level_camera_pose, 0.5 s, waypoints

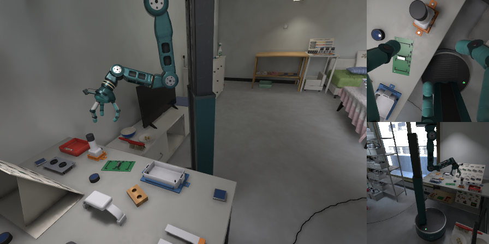R -433 378 804, -26 96 -11, 42 21 88, 89, tips 0 -53 152, 46 26 152, -46 26 152. Base. Camera 601, -3 47 88, 100 6 0
R392594451474596489542521588089t500500500i500500500m500500500 B500500500

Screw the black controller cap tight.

R393594452473596489541522588090i501500500m500501500
